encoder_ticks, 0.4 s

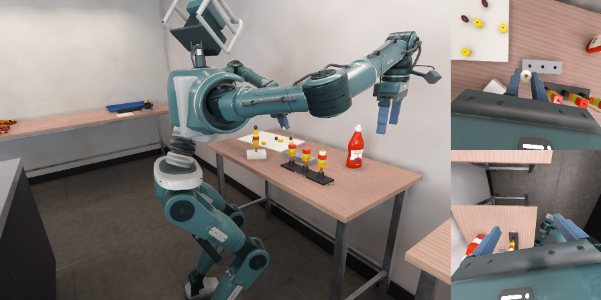R joints 109 64 -92 85 97 -106 82, 468 -409 306, 0 0 -100, -87 -50 0, 110. L joints 105 40 -110 122 -112 78 99, 452 156 170, 41 10 -91, 24 -97 0, 22. Torso joints 305. Base. Camera -161 -979 518, 24 91 -34, 96 -28 -6
3292,2778,1006,3020,3157,837,2986,110,3241,2508,792,3436,779,2934,3173,22,305,0,0,2048

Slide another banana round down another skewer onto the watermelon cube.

3292,2778,1006,3020,3157,838,2986,110,3242,2305,859,3373,848,3006,3300,21,305,0,0,2048
